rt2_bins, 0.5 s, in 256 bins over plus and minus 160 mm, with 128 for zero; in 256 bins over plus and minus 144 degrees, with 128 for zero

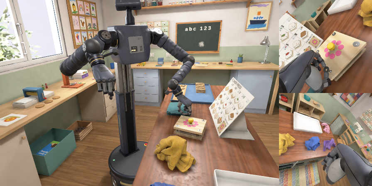R 577 -446 374, 0 -1 -100, 100 0 0, 0, tips 21 44 80, 17 48 125, 6 43 74, -10 40 66, -22 39 60. L 484 125 71, 0 0 -100, -97 -23 0, 8, tips 17 -30 107, 18 -62 108, 7 -44 68, -10 -42 61, -21 -40 55. Base. Camera 1214 -722 629, -78 52 -34, 57 82 -5

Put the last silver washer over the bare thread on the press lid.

0 128 128 128 128 128 128 255 128 128 128 128 128 128 128 128 128 128 128 128 128 128 128 126 125 117 128 128 128 244 128 128 128 128 128 128 128 128 128 128 128 128 128 128 128 128 128 128
